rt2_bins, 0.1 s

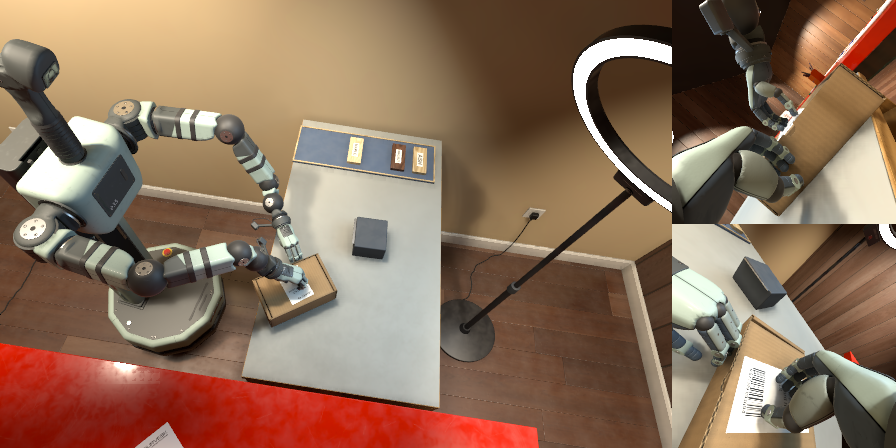R 670 -38 946, 2 0 -100, 97 24 2, 30, tips 12 19 104, 17 61 106, 3 61 105, -10 60 102. L 637 48 903, 39 -44 -81, -55 60 -59, 14, tips 12 -26 104, 18 -53 105, 4 -52 105, -10 -53 102. Base. Camera 850 -510 2179, -7 50 -86, 96 27 7

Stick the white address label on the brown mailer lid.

0 123 133 128 128 128 128 162 128 128 128 128 127 127 128 128 128 128 128 128 128 128 128 128 128 128 210 128 128 128 128 128 128 128 128 128 128 128 128 128 128 128
